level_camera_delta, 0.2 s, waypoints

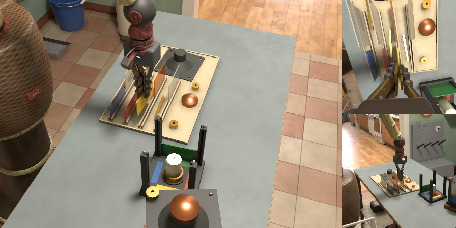R -63 770 827, 1 100 0, 92 -1 -40, 2. Base. Camera 881, 2 72 69, 100 -2 0

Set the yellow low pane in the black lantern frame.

R501450495500518500498 B500500500
